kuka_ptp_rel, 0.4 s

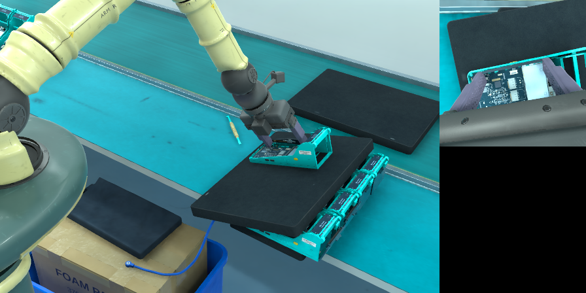R joints 2 63 -20 98 -13 -8 0, 644 -207 83, 43 -33 -84, 4 -93 38, 88. Torso joints 728. Camera -338 -719 836, 67 48 -57, 58 -81 0

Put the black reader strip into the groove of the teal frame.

PTP_REL {A1 -0.03, A2 0.06, A3 -0.04, A4 -0.01, A5 0.04, A6 -0.02, A7 0.02}
GRIP(103.2)
